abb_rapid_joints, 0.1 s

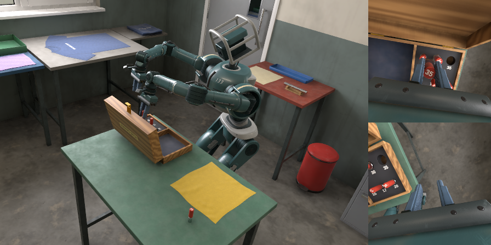R joints 103 52 -95 99 -87 86 -148, 504 -245 160, 17 4 -98, 26 -97 0, 34. L joints 109 12 -104 84 -87 83 -89, 521 22 154, 25 10 -96, 34 -94 -1, 22. Torso joints 319. Base. Camera 842 1371 988, -33 -78 -53, -94 33 10
T_ROB_R: MoveAbsJ [103.2,52.0,-94.7,99.4,-86.6,85.9,-147.5], vmax, fine, tool0;
T_ROB_R: g_MoveTo 33.6;
T_ROB_L: MoveAbsJ [108.6,11.7,-104.0,84.2,-86.6,82.6,-89.2], vmax, fine, tool0;
T_ROB_L: g_MoveTo 22.2;
Set_torso [319.1];
Set_base [0.0,0.0,0.0];

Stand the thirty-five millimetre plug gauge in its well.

T_ROB_L: MoveAbsJ [106.3,1.8,-103.1,70.2,-86.5,83.0,-93.6], vmax, fine, tool0;
T_ROB_L: g_MoveTo 8.8;
Set_base [0.0,-0.2,0.0];
